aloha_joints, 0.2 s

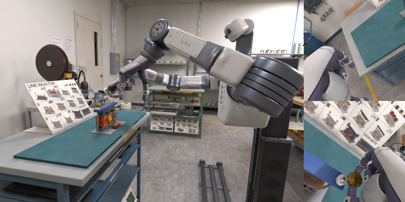R joints 83 20 -62 62 49 -80 37, 750 -137 1025, -1 0 -100, 100 -1 -1, 14, tips 17 26 107, 18 65 108, 6 45 63, -10 43 56, -22 42 51. L joints 126 81 -97 118 86 -83 36, 470 370 1124, 0 0 -100, -100 0 0, 45, tips 15 -6 124, 15 -88 126, 7 -44 74, -10 -40 66, -21 -39 60. Torso joints 648. Base. Camera 277 977 1223, 20 -96 -18, -98 -21 2
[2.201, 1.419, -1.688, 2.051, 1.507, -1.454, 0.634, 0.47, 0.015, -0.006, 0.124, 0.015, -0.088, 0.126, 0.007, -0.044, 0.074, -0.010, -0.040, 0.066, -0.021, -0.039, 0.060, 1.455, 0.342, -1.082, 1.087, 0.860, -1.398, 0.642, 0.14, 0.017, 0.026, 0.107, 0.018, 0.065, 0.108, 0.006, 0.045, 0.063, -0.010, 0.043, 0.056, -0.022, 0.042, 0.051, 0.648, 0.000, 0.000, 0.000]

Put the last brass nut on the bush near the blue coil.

[2.201, 1.419, -1.688, 2.051, 1.507, -1.454, 0.633, 0.47, 0.015, -0.006, 0.124, 0.015, -0.088, 0.126, 0.007, -0.044, 0.074, -0.010, -0.040, 0.066, -0.021, -0.039, 0.059, 1.455, 0.339, -1.082, 1.086, 0.859, -1.399, 0.644, 0.00, 0.017, 0.028, 0.105, 0.018, 0.059, 0.106, 0.006, 0.044, 0.064, -0.010, 0.043, 0.056, -0.021, 0.041, 0.052, 0.648, 0.000, 0.000, 0.000]
